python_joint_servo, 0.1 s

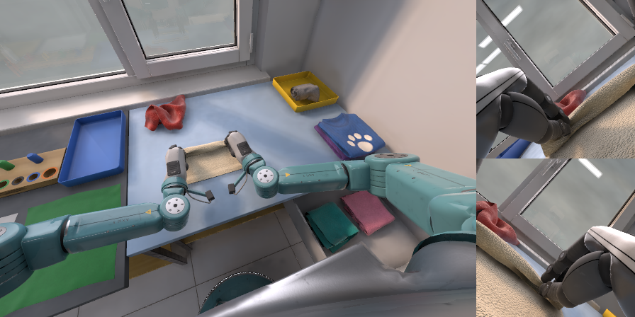R joints 53 41 -81 110 -44 -64 101, 589 -130 740, 73 10 -68, 68 4 73, 0, tips 16 36 124, 22 49 125, 4 49 126. L joints 73 22 -105 102 -33 -83 109, 589 32 740, 72 -10 -68, -68 4 -73, 0, tips 15 -40 125, 21 -48 125, 4 -51 125. Torso joints 163. Base. Head -20 54. Camera 203 -25 1204, 55 -20 -81, -34 -94 0
right.servo_j([0.923, 0.713, -1.409, 1.928, -0.776, -1.121, 1.762])
right.gripper.move(0.000)
right.move_thumb(0.016, 0.036, 0.124)
right.move_index(0.022, 0.049, 0.125)
right.move_middle(0.004, 0.049, 0.126)
left.servo_j([1.277, 0.391, -1.839, 1.786, -0.575, -1.446, 1.909])
left.gripper.move(0.000)
left.move_thumb(0.015, -0.040, 0.125)
left.move_index(0.021, -0.048, 0.125)
left.move_middle(0.004, -0.051, 0.125)
torso.move(0.163)
base.move(0.000, 0.000, 0.000)
head.move(-0.351, 0.951)

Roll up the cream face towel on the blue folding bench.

right.servo_j([0.920, 0.711, -1.411, 1.923, -0.779, -1.123, 1.763])
right.move_thumb(0.017, 0.050, 0.120)
right.move_index(0.020, 0.039, 0.121)
right.move_middle(0.004, 0.044, 0.123)
left.servo_j([1.274, 0.389, -1.840, 1.783, -0.577, -1.447, 1.909])
left.move_thumb(0.017, -0.055, 0.119)
left.move_index(0.020, -0.040, 0.122)
left.move_middle(0.005, -0.046, 0.123)
